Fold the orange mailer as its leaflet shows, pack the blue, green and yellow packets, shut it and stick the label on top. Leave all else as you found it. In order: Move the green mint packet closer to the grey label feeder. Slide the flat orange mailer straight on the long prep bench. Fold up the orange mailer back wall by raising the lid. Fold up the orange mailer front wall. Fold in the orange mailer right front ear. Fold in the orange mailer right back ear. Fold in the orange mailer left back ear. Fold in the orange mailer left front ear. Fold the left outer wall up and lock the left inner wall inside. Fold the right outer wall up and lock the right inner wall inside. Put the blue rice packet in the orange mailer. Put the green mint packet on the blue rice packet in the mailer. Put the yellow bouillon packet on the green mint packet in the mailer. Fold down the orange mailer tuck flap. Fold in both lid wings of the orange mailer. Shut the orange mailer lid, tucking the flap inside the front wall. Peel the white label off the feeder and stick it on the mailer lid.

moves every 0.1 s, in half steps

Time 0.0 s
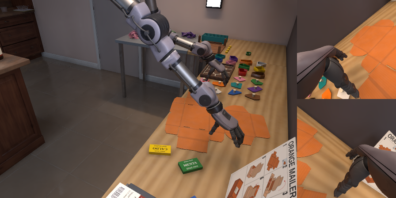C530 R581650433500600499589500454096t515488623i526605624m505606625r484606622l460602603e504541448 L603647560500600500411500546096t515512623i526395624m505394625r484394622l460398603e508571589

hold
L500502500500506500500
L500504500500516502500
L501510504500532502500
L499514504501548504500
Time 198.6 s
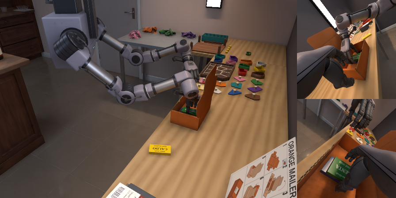C530 R558668512501600503546497588082t515497625i525594625m505594625r485594622l463591608e470632493 L559648555505594466488534593047t515484624i523422625m505422625r486422622l465422609e478619589

R500496500t500503500
R500488500
R500476500
R501458498
R499436498
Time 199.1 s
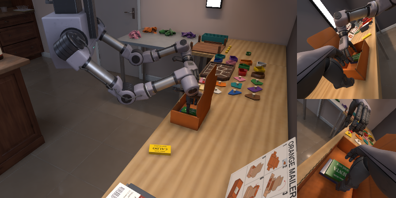C530 R558662512502600503546497588080t516500625i525594625m505594625r485594622l462593608e471632493 L559648555505594466488534593047t515484624i523422625m505422625r486422622l465422609e478619589

R489424487
R473426470500498500500
R454440443500496500500
R439460420499492502500
R432476402499488502500
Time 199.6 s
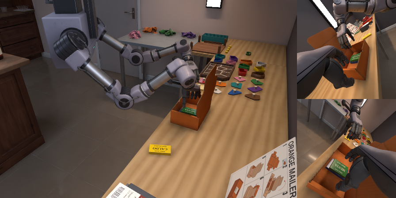C530 R548647500502600503543497590080t516500625i525594625m505594625r485594622l462593608e469634485 L559648555505594466488534593047t515484624i523422625m505422625r486422622l465422609e478619589

R433486392501482502500
R432496387501480502500
R435504386501480502500
R433512385499480502500
R433520385500480500500
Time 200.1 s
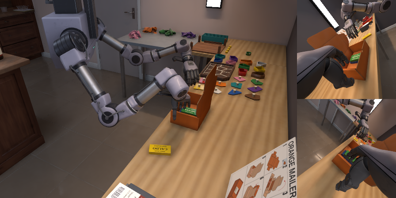C530 R532647472501600503527497596080t516500625i525594625m505594625r485594622l462593608e457635451 L559648555505594466488534593047t515484624i523422625m505422625r486422622l465422609e478619589

R435528386502480501500
R434534388501480502500
R440538396501482502500
R444544405500484500500
R452542420500486500500
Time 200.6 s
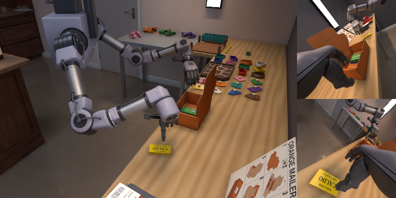C530 R516656445501600503512497599080t516500625i525594625m505594625r485594622l462593608e439624422 L559648555505594466488534593047t515484624i523422625m505422625r486422622l465422609e478619589

R466532443500490500500
R483518470
R495508488
hold
hold
hold
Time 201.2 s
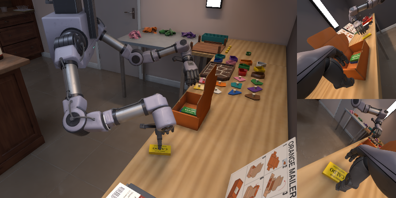C530 R513659439500600504508496600080t516500625i525594625m505594625r485594622l462593608e434620417 L559648555505594466488534593047t515484624i523422625m505422625r486422622l465422609e478619589

R499510502t499503500i500495500m500497500r500497500l501497501
R499520502t499504500i499494500m500495500r500495500l501496502
R498536501500502500500t500504500i499494500
R498548501t500504500i499494500m500495500r500495500l501496501
R498554501500502500500t500504500i499494500m500495500r500495500l501496500
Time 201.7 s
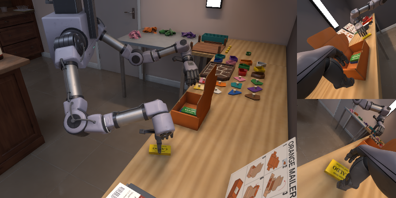C530 R512667439500600504510496599067t515505625i524586625m505588625r486588622l464585610e433623419 L559648555505594466488534593047t515484624i523422625m505422625r486422622l465422609e478619589

R499548502500502500500t500504500i499494500m500495500r500495500l501497500
R502536501t500504500i499494500m500495500r500495500l500500499
R500526500t500504500i499495500m500495500r500495500l500502498
R500512500t500504500i500495500m500495500r500495500
Rt500504500i500495500m500495500r500495500
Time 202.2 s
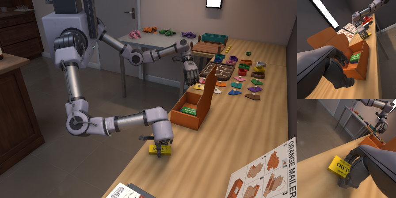C530 R512674440500600504510496599054t515510625i523578625m505580626r486580622l464583610e433627423 L559648555505594466488534593047t515484624i523422625m505422625r486422622l465422609e478619589

Rt500504500i500495500m500495500r500495500l500498499
Rt500504500i500495500m500495500r500495500l501495500
Rt500505500i500499500m500495500r500495500l501494500
Rt500499500i500501500m500495500r500495500l501494500
Rt500501500i500499500m500499500r500499500l501494500
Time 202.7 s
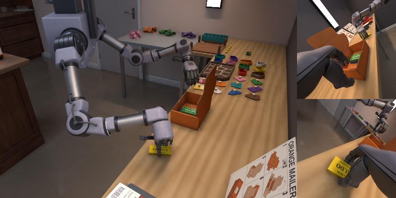C530 R512674440501600504510496599048t515511625i523575625m505574626r487574622l466576609e433627423 L559648555505594466488534593047t515484624i523422625m505422625r486422622l465422609e478619589

Rt500506499i500497499m500499499r500499500l502493500
Rt500512499i500494499m500499499r500499500
Rt500514498i500494499m500498499
Rt500512499
Rt501513499i499493499m500496499l500498500
R500498500r500497499
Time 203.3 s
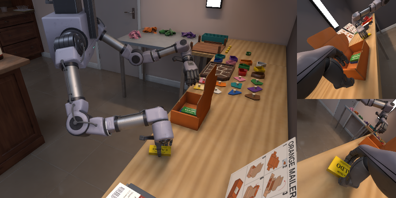C530 R512674440501600504510496599046t515514624i523574625m505575625r487575622l467570609e433627423 L559648555505594466488534593047t515484624i523422625m505422625r486422622l465422609e478619589

R500490500
R501476502
R508458515500504500500
R517442534500508500500
R532434563500512500500
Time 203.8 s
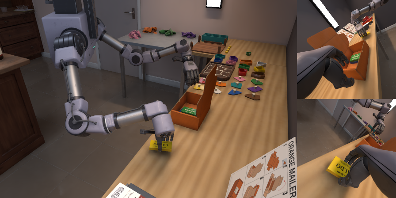C530 R514667443501600503513497599045t515513625i523573625m505574625r487574622l467568609e434625421 L559648555505594466488534593047t515484624i523422625m505422625r486422622l465422609e478619589

R543434589500516500500
R550438604500520500500
R554442609500520500500
R558450610500518500500
R566462610500518500500
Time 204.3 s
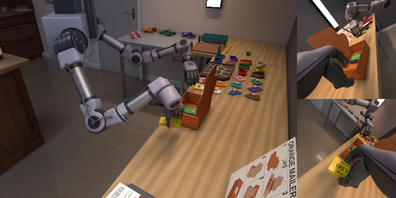C530 R526652468501600503528497596045t515513625i523573625m505574625r487574622l467568609e448635442 L559648555505594466488534593047t515484624i523422625m505422625r486422622l465422609e478619589

R571480608500516500500
R578492612500514500500
R581498610500512500500
R580498608501512498500
R578498605501512498500
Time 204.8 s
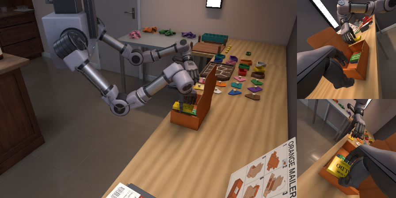C530 R546649496501600504540496591045t515513625i523573625m505574625r487574622l467568609e467636478 L559648555505594466488534593047t515484624i523422625m505422625r486422622l465422609e478619589

R572500597499510498500t499513498r500499500
R556500574498508499500
R536502548499506498500
R517502519
R507502506
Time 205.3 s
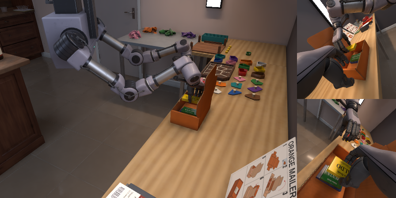C530 R558648512501600503546497589045t514514624i523573625m505574625r487575622l467568609e474628494 L559648555505594466488534593047t515484624i523422625m505422625r486422622l465422609e478619589

R502500499500500500500t502512499
hold
R500500500
R498504499
R498514499
